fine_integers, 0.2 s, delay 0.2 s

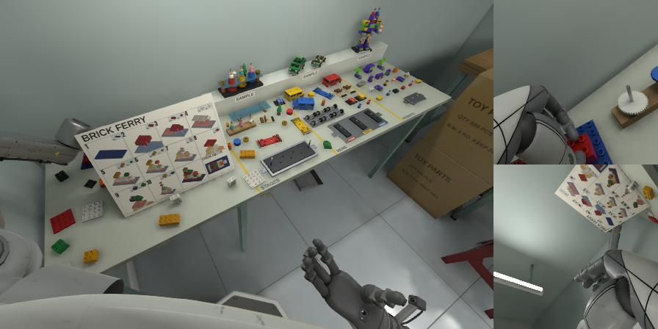R 226 -135 334, 12 28 95, 44 85 -31, 104, tips 9 -10 133, 25 112 135, 7 113 135, -11 113 131. L 614 640 31, 7 -12 -99, -86 -50 0, 6, tips 17 -33 121, 19 -65 123, 7 -47 73, -11 -45 65. Base. Camera 122 13 701, 60 11 -79, 19 -98 0
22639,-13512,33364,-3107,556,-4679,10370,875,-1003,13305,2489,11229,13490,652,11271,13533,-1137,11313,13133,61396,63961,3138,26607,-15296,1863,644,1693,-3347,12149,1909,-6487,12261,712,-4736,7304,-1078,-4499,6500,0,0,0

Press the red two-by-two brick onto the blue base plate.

22686,-13484,33369,-3128,568,-4677,10370,877,-993,13308,2491,11221,13493,655,11266,13535,-1140,11305,13136,61186,63782,1318,26529,-15299,1750,0,1787,-4043,12025,1902,-5974,12112,715,-4839,6874,-1080,-4652,6067,4,-18,-1
